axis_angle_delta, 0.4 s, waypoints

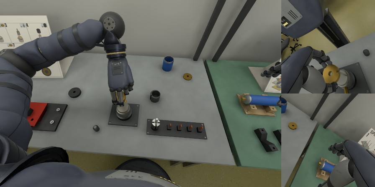R 437 -340 220, 0 0 -100, 100 0 0, 96, tips 15 -12 123, 21 106 124, 4 106 125, -13 107 122, -28 104 102. L 350 145 150, 0 0 -100, 93 36 0, 42, tips 15 -18 124, 24 -74 125, 7 -75 125, -10 -43 56, -22 -42 51. Base. Head 12 55. Camera 121 15 522, 56 12 -82, 21 -98 0

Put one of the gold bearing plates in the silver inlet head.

right position: 0.0 0.0 0.0
left position: -0.3 -0.7 -0.8; rotation: 0.51 -0.03 0.86 0.7; gripper: 2.8; thumb: 0.1 -1.8 -0.3; index: -0.1 1.0 -0.2; middle: 0.0 0.8 -0.2; ring: 0.0 0.0 0.0; little: 0.1 0.1 0.1
